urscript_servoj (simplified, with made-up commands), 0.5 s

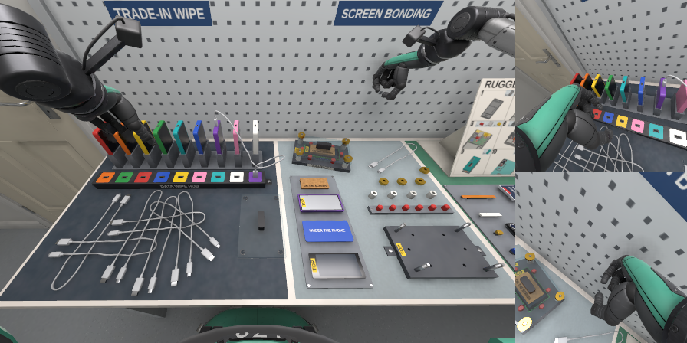R joints 101 51 -90 60 95 -58 -1, 668 -371 219, 1 6 -100, 99 17 2, 9, tips 18 30 107, 18 64 108, 7 43 75, -10 40 66, -21 39 59. L joints 137 72 -120 134 67 -82 107, 447 239 244, 18 -22 -96, -77 -64 1, 26, tips 15 -19 124, 15 -75 125, 6 -43 74, -10 -41 66, -21 -39 59. Torso joints 285. Base. Head 0 43. Camera 118 0 488, 67 0 -74, 0 -100 0
right: servoj([1.7581, 0.8972, -1.5725, 1.0387, 1.6568, -1.0062, -0.0251])
right: rq_move(231)
right: set_thumb([0.018, 0.030, 0.107])
right: set_index([0.018, 0.064, 0.108])
right: set_middle([0.007, 0.043, 0.075])
right: set_ring([-0.010, 0.040, 0.066])
right: set_little([-0.021, 0.039, 0.059])
left: servoj([2.3982, 1.2616, -2.0956, 2.3425, 1.1715, -1.4266, 1.8704])
left: rq_move(187)
left: set_thumb([0.015, -0.019, 0.124])
left: set_index([0.015, -0.075, 0.125])
left: set_middle([0.006, -0.043, 0.074])
left: set_ring([-0.010, -0.041, 0.066])
left: set_little([-0.021, -0.039, 0.059])
set_torso([0.285])
set_base([0.000, 0.000, 0.0000])
set_head([-0.0007, 0.7559])

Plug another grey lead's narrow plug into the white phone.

right: servoj([1.7597, 0.8374, -1.5790, 0.9258, 1.6209, -1.0109, -0.0451])
right: set_thumb([0.018, 0.029, 0.107])
left: servoj([2.3975, 1.2591, -2.0954, 2.3411, 1.1722, -1.4279, 1.8701])
left: rq_move(188)
left: set_middle([0.006, -0.043, 0.075])
set_base([0.000, 0.000, 0.0001])
